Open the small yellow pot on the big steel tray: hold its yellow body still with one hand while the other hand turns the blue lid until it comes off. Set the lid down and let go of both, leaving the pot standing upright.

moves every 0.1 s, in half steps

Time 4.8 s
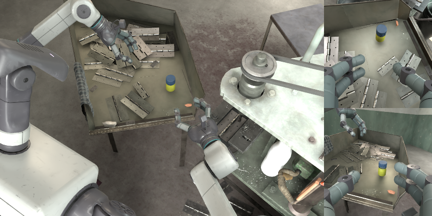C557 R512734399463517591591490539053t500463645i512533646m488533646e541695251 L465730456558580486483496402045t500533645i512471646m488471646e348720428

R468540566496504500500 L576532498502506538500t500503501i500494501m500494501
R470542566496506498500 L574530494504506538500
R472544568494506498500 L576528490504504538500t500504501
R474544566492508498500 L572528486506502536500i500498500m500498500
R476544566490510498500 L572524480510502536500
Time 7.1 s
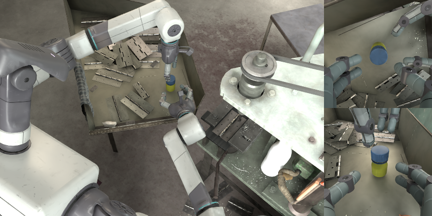C557 R502758433477534591596494527055t500463645i512536646m488536646e529735284 L499745447500600500481500402052t500535646i512466647m488466647e409693419

R492518538 L500524494
R492516540 L498526496502500500500
R490514538 L498524498
R488512530t500503500i500497500m500497500 L498520498t500497500i500503500m500503500
R490508526t500508500i500492500m500492500 L496516498t500491500i500508500m500508500
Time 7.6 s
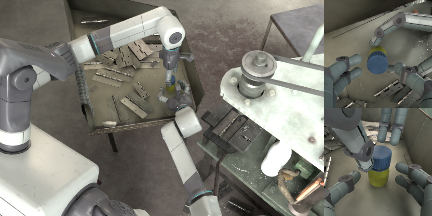C557 R500764442477534591596494527055t500464645i512536646m488536646e525738293 L499752447499600500481500402051t500534646i512466647m488466647e409696417

R494504518t500512500i500488500m500488500 L496512498t500488500i500512500m500512500
R496500510t500512500i500488500m500488500 Lt500488500i500512500m500512500
Rt500512500i500488500m500488500 Li500512500m500512500
Rt500503500i500498500m500498500 Lt500492497i500505498m500505498
Rt500510496i500493497m500492497 Lt500481492i500512495m500512495
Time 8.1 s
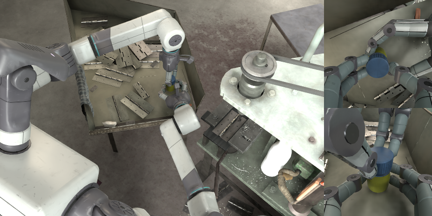C557 R500764445477534591596494527030t500476646i512523647m488524647e524739296 L499754447499600501481500402029t500524646i512478647m488478647e409696417

Rt500521490i500485494m500484494 Lt500471486i500519492m500519492
Rt500527487i500480492m500479492 Li500520492m500520492
Lt500472487i500522492m500522492
Rt500526488i500478492m500477492
hold
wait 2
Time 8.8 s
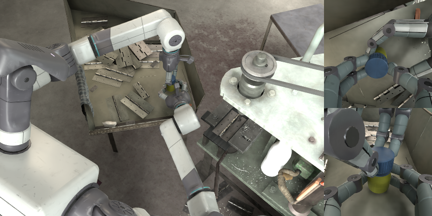C557 R500764445477534591596494527027t500478644i512523646m488523646e524739296 L499754447500600500481500402027t500521645i512478646m488478646e409696417

L496494498500488500500
L496494498500464500500
L498494498500434498500
L498494500500406498500
Rt500523490i500477491m500475490 L498494500500392500500e514504486
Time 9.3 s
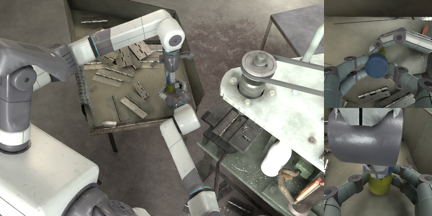C557 R499764445476534591596493527026t500481643i512523647m488525647e524738296 L500754446500600500522500402027t500522645i512478646m488478646e409697417

L498494502500384500500
L496494500500384500500
L496494502502382500500
L496494502502382500500
L498494502500384500500
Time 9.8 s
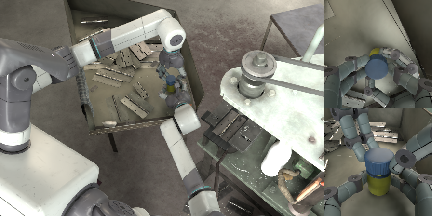C557 R500764445477534591596493527026t500479644i512521646m488524646e524738296 L500754447500600501595500468026t500522645i512479646m488477646e410698416

L496494502500386500500
L496492502500384500500
L496492502502388500500
L496492502502386500500e512502488
L496494502502386498500
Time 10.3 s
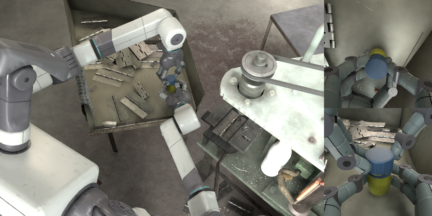C557 R500764445477534591596493527026t500479644i512521646m488524646e524738296 L500753447499600500577501564026t500521645i512479646m488477646e411698415

R498496498 L496496498500504500500
Lt500474488i500520492m500524491
hold
hold
hold
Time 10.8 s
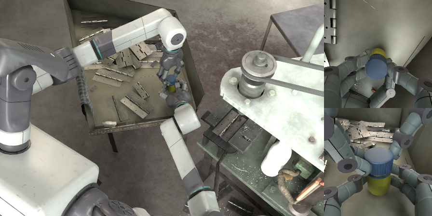C557 R500764445477534591596493527026t500479644i512521646m488523646e524738296 L500753447498600500578501563026t500521645i512479646m488477646e411698415

hold
hold
L496496498502484500500
L496496498502458500500
L496496498502428498500
L496496498502402498500
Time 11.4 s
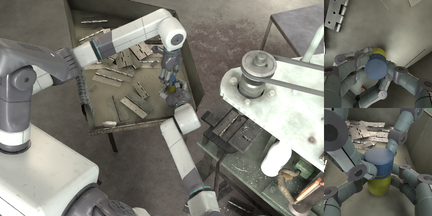C557 R500764445477534591596493527026t500479644i512521646m488523646e524738296 L500753447499600501550500587026t500521645i512479646m488477646e411699415

L494496500502388500500
L494494498502384500500
L496494498502382500500
L496496500502382500500
L496496500502384500500
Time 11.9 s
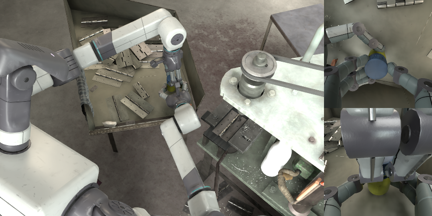C557 R500764445477534591596494527026t500479644i512521646m488523646e524738296 L500753447498600500451499587027t500521645i512479646m488477646e411700414

L496496500504384500500
R496496498 L496494500504384500500
L494494500502382500500
L494496500502394500500
L494496500502408502500
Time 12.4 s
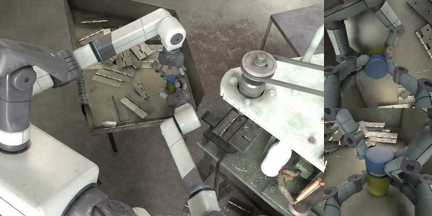C557 R500764446477534591596494527026t500479644i512521646m488523646e524738297 L500753446498600500400498508027t500521645i512479646m488477646e411701414

L496492500502440502500
L496488500
L496484500
L496482500
L496480500500500500500
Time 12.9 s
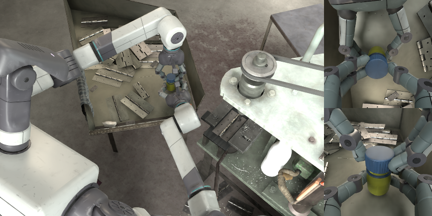C557 R500763446477534591596494527026t500479644i512521646m488523646e524738297 L499751446498600500401498489027t500522645i512479646m488477646e411701414

L496478500
L496476500
L498474498
R498496498500500500500 L496498498
R498500498
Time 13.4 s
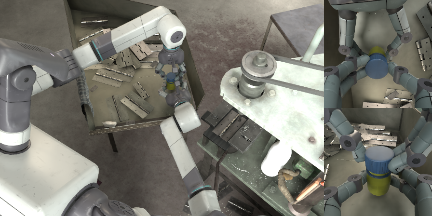C557 R500762446476534591596494527026t500479644i512521646m488523646e525738297 L499751446498600500401498489027t500522645i512480646m488477646e411700414

hold
hold
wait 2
R498504498 L496502500
R498508498 L498508500
R498510498 L496508498
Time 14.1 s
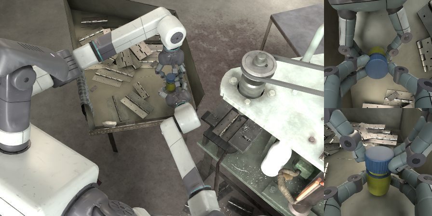C557 R500763446476534591596494527026t500479644i512521646m488523646e524738297 L499752447498600500401498489027t500522645i512480646m488477646e411701414

R498506498t500524491 L496504498t500479492i500515495m500518494
L496500500t500493498i500505499m500506499
Lt500501500i500499500m500499500
Lt500501500
Lt500501499i500498500m500498500
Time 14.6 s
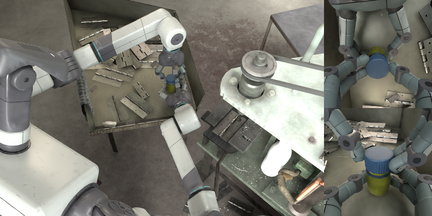C557 R500764446476534591596494527026t500479645i512521646m488523646e524738297 L499753447498600500401498489031t500525646i512478646m488476646e411701414

Lt500501499i500497500m500497500
Lt500505499i500493500m500494500
Lt500506500i500492500m500495500
Li500494500
Lt500502500
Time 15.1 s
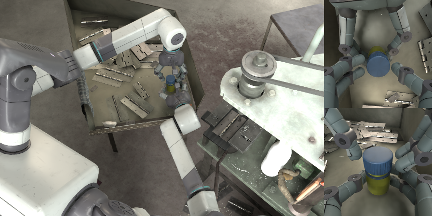C557 R500764446476533591596494527026t500478645i512520646m488523646e524738297 L499753447498600500401498489043t500531645i512471646m488471647e412701414

L496496496500508500500i500499500
L496496498500546500500
L496496498498586500500
L496496500498608500500
L496496498498614498500
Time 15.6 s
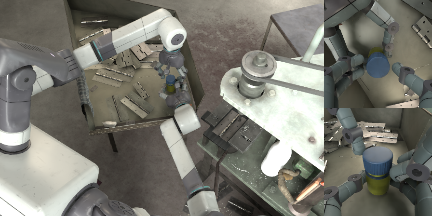C557 R500764446477533591596494527026t500478645i512520646m488523646e524738297 L499753446497600500408498540044t500531645i512470646m488470647e412700414

L496496500498614498500
L496496498498616498500
L498496498498616500500
L496496498500614500500
L496496498500614498500
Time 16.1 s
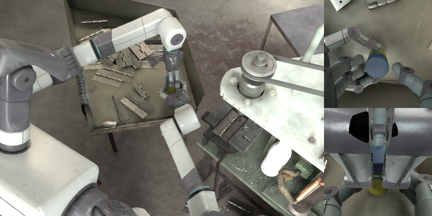C557 R500764446476533591596494527026t500478645i512520646m488523646e524738297 L499753447498600500487499599044t500531645i512470646m488470647e411698415

L496496498498616498500
L496496498498612500500e510496492
L498496498498606500500
Rt500525489i500481493 L498498498498568500500
L496496500500528500500
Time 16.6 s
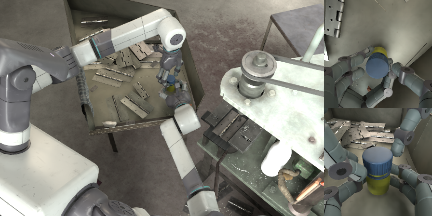C557 R500764446477533591596494527026t500478645i512520646m488523646e524738297 L499753447498600500570501571044t500531645i512470646m488470647e411698415

hold
Lt500498500i500502500m500503500
Lt500492500i500508500m500508500
Lt500489500i500511500m500512500
Lt500489500i500511500m500511500
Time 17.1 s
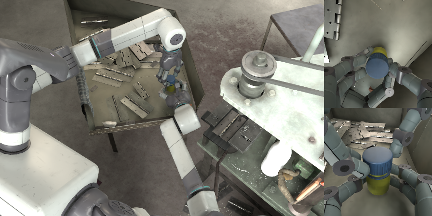C557 R500764446477533591596494527026t500478645i512520646m488523646e524738297 L499753447498600500572501570032t500525645i512476646m488476647e411698416

Lt500498500i500501500m500502500
Lt500488495i500506497m500509496
Lt500478490i500514494m500517493
Lt500473487i500519493m500521491
Lt500475488
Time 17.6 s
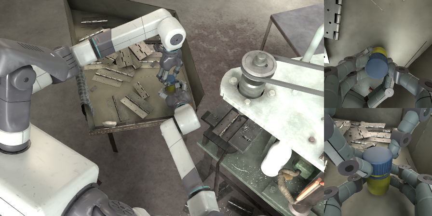C557 R500764446476533591596494527026t500478645i512520646m488523646e524738297 L499753447498600500571501570027t500522644i512478646m488478646e411698416

Lt500479491i500516495m500519493
R498498500 Lt500482493i500514496m500517494
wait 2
L496496498500496500500
L496496498500474500500
L496494498500448500500
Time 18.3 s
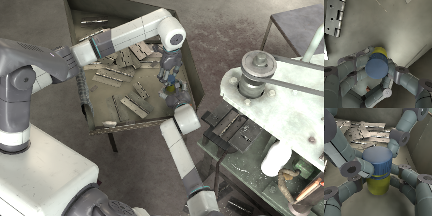C557 R500764446476533591596494527026t500478645i512520646m488523646e524738297 L499753447498600500562501578027t500522644i512479646m488478646e411698415

L496494498502420500500
L496496498502400500500
L496496498502388500500t500480492i500515495m500518494
L494496498502386500500t500477491i500517494m500520493
L496496498502384500500t500475489i500519493m500522492
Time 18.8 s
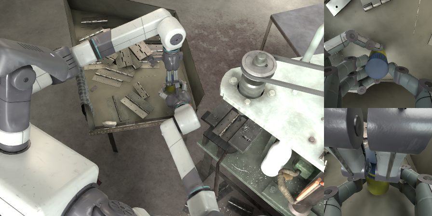C557 R500764446476533591596494527026t500478645i512520646m488523646e524738297 L499753447498600500476499597027t500522644i512479646m488478646e410698415

L496496498502384500500t500474488i500520493m500523491
L496496496502386500500e510508490
L496496496502388500500
L496496498502386500500
L496494498502390500500e508488496
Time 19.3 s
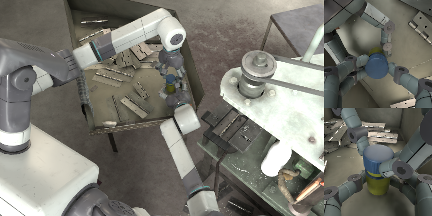C557 R500764446476533591596494527026t500478645i512520646m488522646e524739297 L499753446498600500404498530027t500522644i512479646m488478646e411700414

L496496498502402500500
L496494498500420500500
L498492498500452500500
L496488498t500476490i500518494m500521492
L496484498t500482494i500513496m500517495
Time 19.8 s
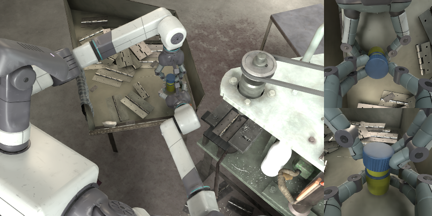C557 R500764446476533591596494527026t500478645i512520646m488523646e524738297 L499751446497600500402497482027t500522644i512479646m488478646e411699414

L496484498500500498500
L498484500t500482493
L496484500t500481493
Rt500526488i500482493m500477492 L496484498
L496486498
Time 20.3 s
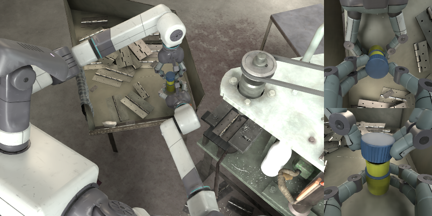C557 R500764446476533591596494527026t500478645i512520646m488523646e524738297 L499748446498600500402498482027t500522645i512479646m488478647e411699415

hold
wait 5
L496498498
hold
hold
hold
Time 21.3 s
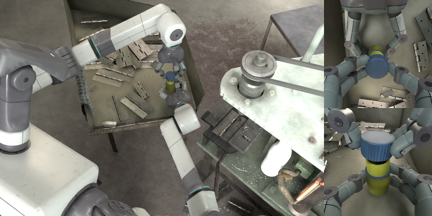C557 R500764446477533591596494527026t500478645i512520646m488523646e524738297 L499748446498600500402498482027t500522645i512479646m488478647e411698415

L486494510500508500500
L472492522500518500500
L460492534500526500500
L456496538500530500500
L456502540500532500500
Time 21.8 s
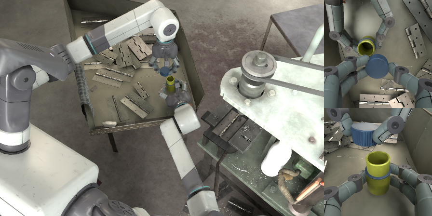C557 R500764446477533591596494527026t500478645i512520646m488523646e524738297 L492747453498600500400498499027t500522645i512479646m488478647e405699419

L458512538500532500500
L464528532500530500500
L468542528500526500500
L478550518500518500500
L486550510500510500500
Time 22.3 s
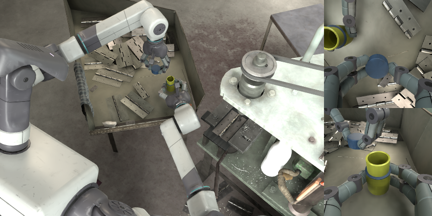C557 R500764446477533591596494527026t500478645i512520646m488523646e524738297 L484756461498600500403498523027t500522645i512479646m488478647e399703423

R498498498 L492542504
L494536500502502500500
L498524498
L498516498
hold
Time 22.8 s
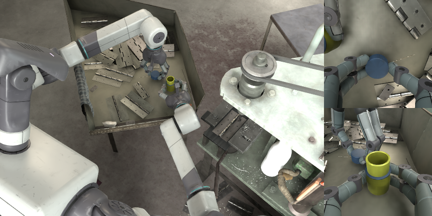C557 R500764446477533591596494527026t500478645i512520646m488523646e524738297 L484765462497600501403497525027t500522645i512479646m488478647e398706421

hold
L496500498t500478491i500515495m500519493
Lt500480492i500514496m500518494
Rt500520492i500486495m500482494 Lt500483494i500511497m500514495
Rt500507498i500495499m500494499 Lt500494498i500504499m500505499
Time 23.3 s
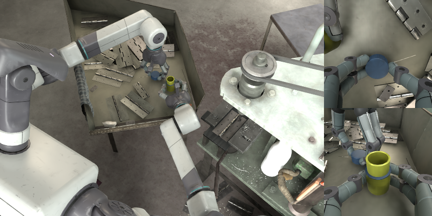C557 R500764446477533591596494527026t500478645i512520646m488523646e524738297 L484766461498600501403498525027t500523645i512479646m488478646e398707421

Rt500499500i500501500m500501500 Lt500501500i500499500m500499500
Rt500499500i500501500m500501500 Lt500501500i500499500m500499500
Rt500498500i500501500m500502500 Lt500501500i500498500m500498500
Rt500498500i500501500m500502500 Lt500502500i500497500m500498500
Rt500494500i500505500m500505500 Lt500505500i500494500m500493500
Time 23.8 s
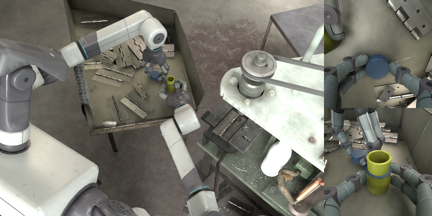C557 R500765446477534591596494527032t500475645i512523646m488526646e524738297 L483766461498600501403497525032t500525645i512476646m488476647e398707421

Rt500488500i500513500m500511500 Lt500511500i500490501m500489500
Rm500509500 Lt500508500m500491500
hold
hold
Lt500501500
R498496498 L498494498
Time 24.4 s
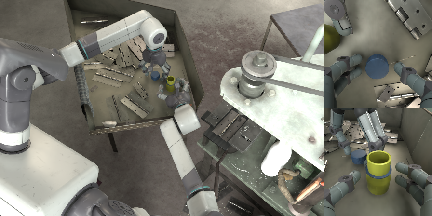C557 R500765446477533591596494527055t500464645i512536646m488535646e524738296 L483766461498600501403497525051t500535645i512467647m488466647e398707421

R500492490 L498486498
R504488478 L498474498
R508482464 L496460498
R510478454 L496450498
R512470446 L494440498
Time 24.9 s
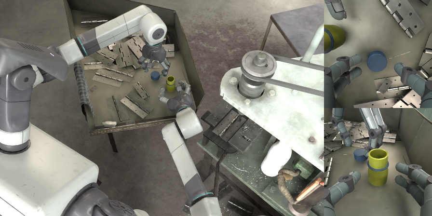C557 R502762439477533591596494527055t500464645i512536646m488535646e526737290 L483759461498600501403497525052t500535645i512467647m488466647e397704423

R512466444 L494436496
R512462444 L492434496
R512462444 L490434496
R510464452 L490444496
R506474466 L492460496
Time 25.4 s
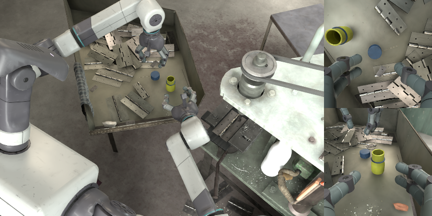C557 R505753425477533591596494527055t500464645i512536646m488535646e531730276 L482743461498600501403497525052t500535645i512467647m488466647e396699425

R504484482 L494476496
Le508504496
hold
hold
hold
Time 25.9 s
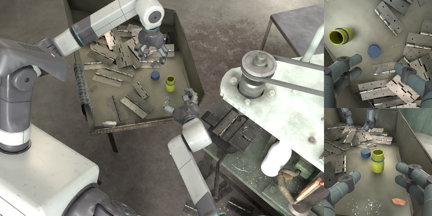C557 R506751423477533591596494527055t500464645i512536646m488535646e532729274 L481741460497600501403497525052t500535645i512467647m488466647e396700426

hold
hold
hold
hold
hold
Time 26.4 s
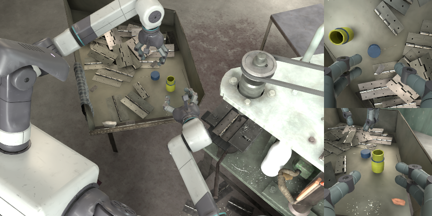C557 R506751423477533591596494527055t500464645i512536646m488535646e532729274 L481741460497600501403497525052t500535645i512467647m488466647e396700426

hold
hold
hold
hold
hold
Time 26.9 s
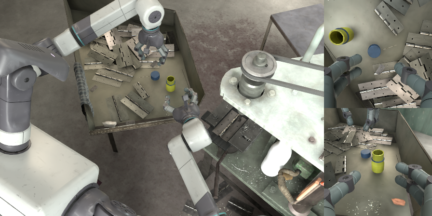C557 R506751423477533591596494527055t500464645i512536646m488535646e532729274 L481741460498600501403497525052t500535645i512467647m488466647e396700426

done
